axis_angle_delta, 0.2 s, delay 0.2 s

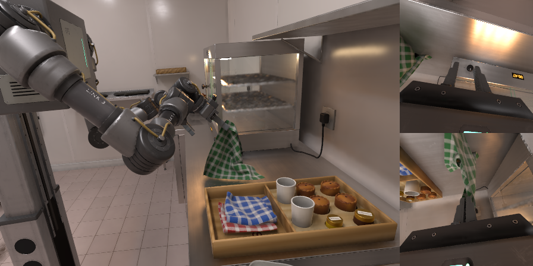R 602 -23 202, 72 1 -70, -2 100 0, 2. L 510 231 119, 58 -7 -81, 12 99 0, 35. Base. Camera 363 -861 456, 16 94 -30, 98 -19 -7

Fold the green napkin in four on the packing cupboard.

right position: -0.5 0.0 0.3; rotation: 0.22 -0.97 -0.13 0.3; gripper: 0.2
left position: -0.4 0.0 0.2; rotation: 0.02 -1.00 0.01 0.4
base: -0.1 0.0 0.0
